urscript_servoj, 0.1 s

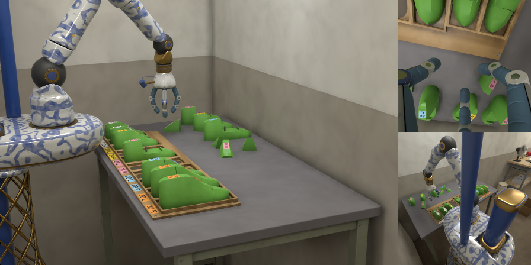R joints -5 28 9 111 -5 42 -56, 482 95 961, 0 1 -100, 30 95 1, 60, tips 0 -50 146, 28 16 146, -28 17 147. Torso joints 590. Base. Camera -110 -1886 1456, 33 90 -27, 94 -35 -2
servoj([-0.0839, 0.4925, 0.1589, 1.9287, -0.0926, 0.7259, -0.9698])
rq_move(146)
set_thumb([0.000, -0.050, 0.146])
set_index([0.028, 0.016, 0.146])
set_middle([-0.028, 0.017, 0.147])
set_torso([0.590])
set_base([0.000, 0.000, 0.0000])

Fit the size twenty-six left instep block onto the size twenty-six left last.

servoj([-0.1905, 0.5916, 0.1402, 1.7523, -0.0984, 0.7936, -0.8181])
rq_move(147)
set_thumb([0.000, -0.051, 0.146])
set_index([0.028, 0.017, 0.147])
set_middle([-0.027, 0.017, 0.147])
